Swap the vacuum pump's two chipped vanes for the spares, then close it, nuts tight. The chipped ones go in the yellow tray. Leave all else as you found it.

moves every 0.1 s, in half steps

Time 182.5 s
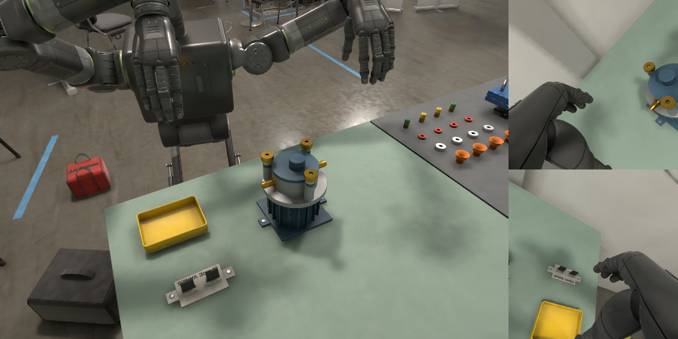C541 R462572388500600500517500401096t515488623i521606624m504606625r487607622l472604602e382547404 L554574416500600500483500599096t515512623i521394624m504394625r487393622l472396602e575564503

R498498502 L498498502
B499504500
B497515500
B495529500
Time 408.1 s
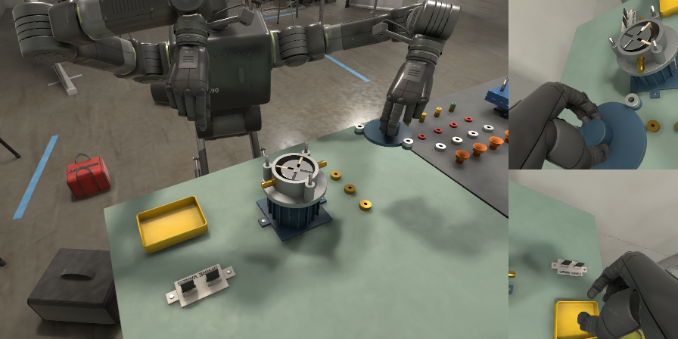C541 R474586389499600501492501400011t515526624i516562625m506543574r490540566l478539559e400549416 L574603402500600500555501584028t515475624i524432625m506432625r490457556l478458551e609578494

R604532504498516500500t500502499i500500501 L563556522
R604532504498516500500t501514496i502490496m500500499r500500498l500500499 L541578516
R604532504500516498500t499500501i499504501m500500501r499500500l499500500 L522588509
R600536504500516498500t499497502l500500501 L504594504
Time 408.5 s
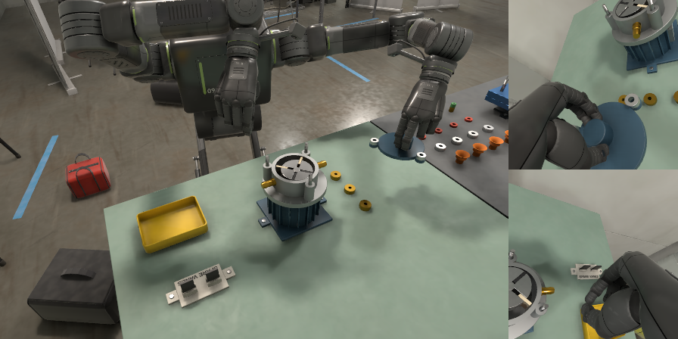C541 R498594389499600500480500402000t516538622i517553623m506543573r490540565l479539559e423548413 L587618406500600500555500584028t515475624i524432625m506432625r490457556l478458551e611585500

R590542503500514498500r500500501l500500501 L498594502
R560550502498510500500 L496588502
R526552503i500501500e536532491 L498578502
R504536502e512528488 L496562502
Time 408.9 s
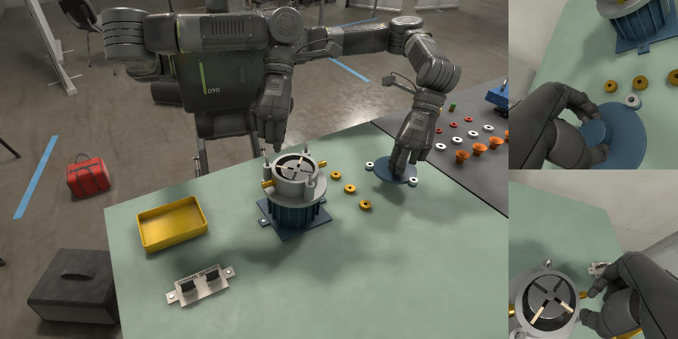C541 R511602389499600500473500404007t515531625i515562626m506544574r490540566l478539560e438553413 L587635406500600500555500584028t515475624i524432625m506432625r490457556l478458551e611589501

L496544502
L498520500
L498506502
R498498502
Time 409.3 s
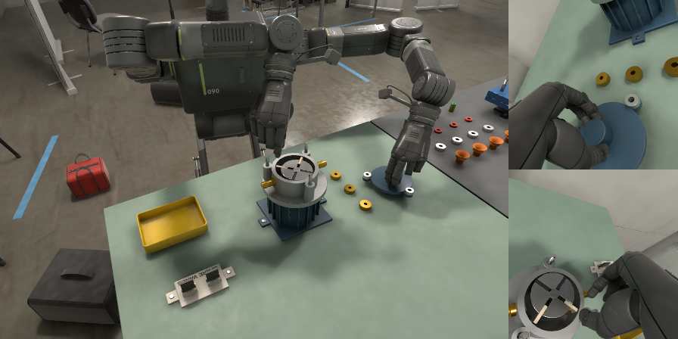C541 R511605389500600500473500404007t515531625i515562626m506544574r490540566l478539560e438555412 L587643406500600500555500584028t515475624i524432625m506432625r490457556l478458551e611590501

hold
hold
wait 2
R494498502 L496492502
hold
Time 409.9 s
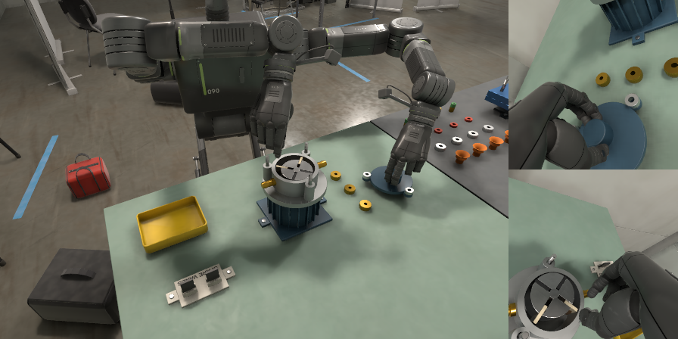C541 R511605389500600500473500404007t515531625i515562626m506544574r490540566l478539560e438555412 L586643406500600500555500584028t515475624i524432625m506432625r490457556l478458551e611590501

hold
R496496500
hold
hold
R498516502t500504499i500496499
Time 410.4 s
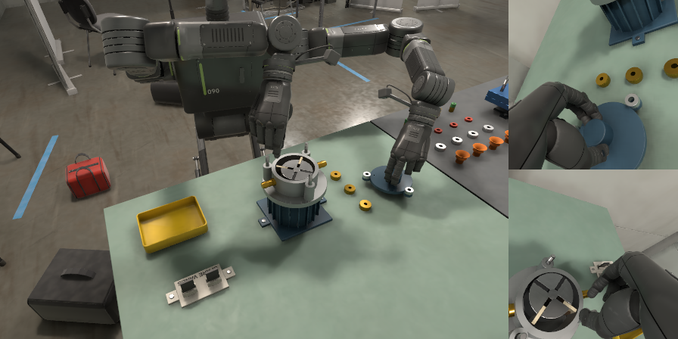C541 R511605389500600500473500404007t515531625i515562626m506544574r490540566l478539560e438555412 L586643406500600500555500584028t515475624i524432625m506432625r490457556l478458551e611590501

R498534502t501514496i502486496m500500498r500500498l500500498
R498544502t500504499i500496499m500500499r500499500l501500500
R498534502t501512496i502489496m500500498r500500499l501500499
R498520502t500495502i499506502m500500501r500500501l500500501
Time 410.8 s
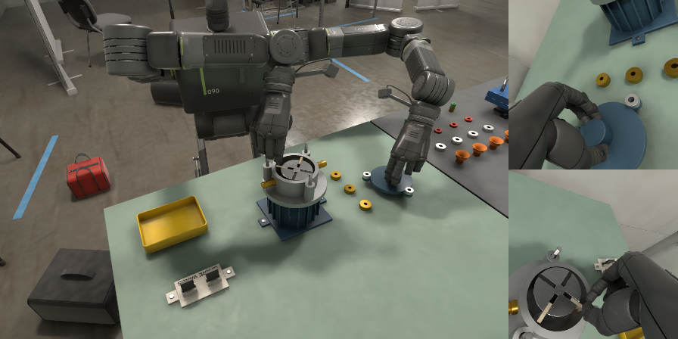C541 R511613389500600500473500404000t515540622i517553623m506544573r490540565l479539559e438558410 L586643406500600500555500584028t515475624i524432625m506432625r490457556l478458551e611590501

Rt500502500i500498500m499500500r500501500l500501500
Rt500494502i499507502m500500501r500500501l500500501
R496498502i499504501m500500501
hold
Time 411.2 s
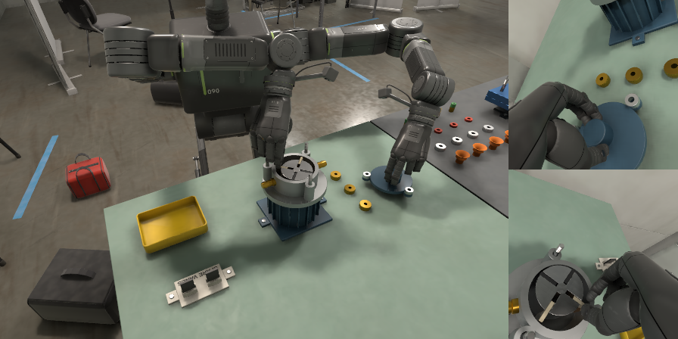C541 R511614389500600500473500404000t515536624i516558625m506544574r490540566l479539559e438559410 L586643406500600500555500584028t515475624i524432625m506432625r490457556l478458551e611590501

R496500502
R498504502
R498508502
R498510502
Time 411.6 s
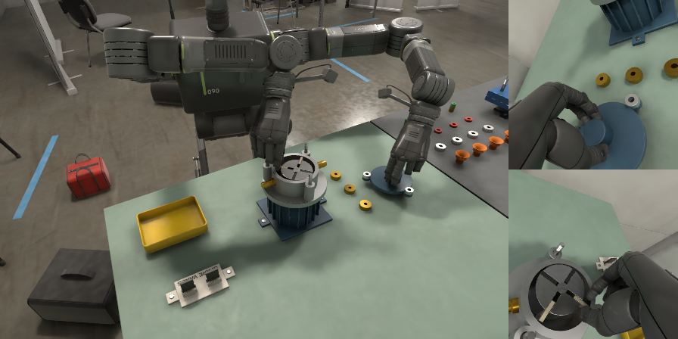C541 R511615389500600500473500404002t515534624i516558625m506544574r490540566l479539560e438559410 L586643406500600500555500584028t515475624i524432625m506432625r490457556l478458551e611590501

R496510502
R496510502
R496510502i500502501
R496508502t499500500i499503501
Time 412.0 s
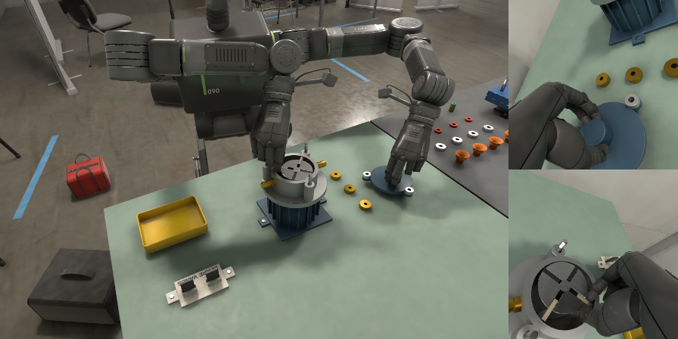C541 R511617389500600500473500404001t516534624i516557625m506544574r490540566l479539560e438560409 L586643406500600500555500584028t515475624i524432625m506432625r490457556l478458551e611590501

R496504502
R496502502i499504501
hold
hold
R496500500t499504500i500497500
